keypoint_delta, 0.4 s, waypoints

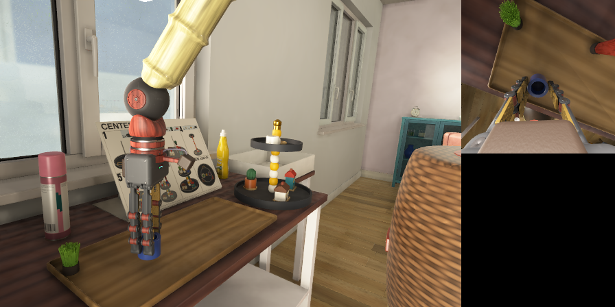R -155 283 531, 0 100 -1, 17 0 99, 45. Base. Camera 361, 1 19 98, 100 -4 0

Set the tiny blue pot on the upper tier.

R547392619513500504485500496 B500500500
